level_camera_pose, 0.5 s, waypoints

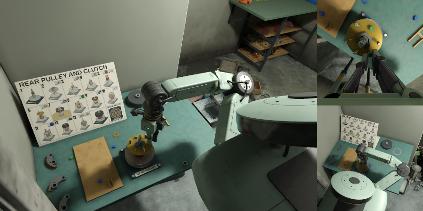R 18 701 504, 0 100 0, 42 0 91, 10. Base. Camera 1699, 5 71 71, 100 -7 0
R504675376500600500542500591010 B500500500

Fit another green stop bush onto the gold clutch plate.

R504676376500600500542500591000
